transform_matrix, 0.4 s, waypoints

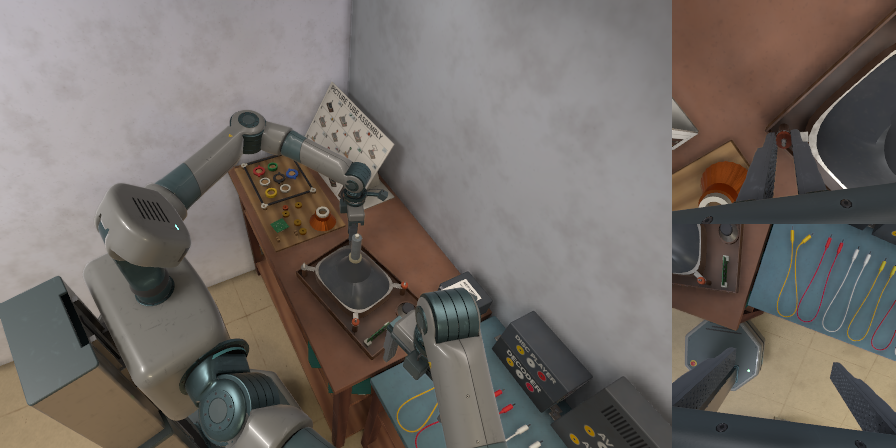R 348 -400 379, 0 0 -100, 0 -100 0, 128. L 657 123 72, 0 0 -100, -56 -83 0, 20. Base. Camera 54 -508 1144, 42 50 -76, 78 -63 2
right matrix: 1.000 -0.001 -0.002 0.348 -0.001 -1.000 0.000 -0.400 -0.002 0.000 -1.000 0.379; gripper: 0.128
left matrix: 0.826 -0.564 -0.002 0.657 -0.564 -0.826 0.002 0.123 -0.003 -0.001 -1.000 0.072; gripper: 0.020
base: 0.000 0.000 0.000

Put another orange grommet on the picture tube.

left matrix: 0.826 -0.563 -0.002 0.657 -0.563 -0.826 0.002 0.123 -0.003 -0.001 -1.000 0.080; gripper: 0.035
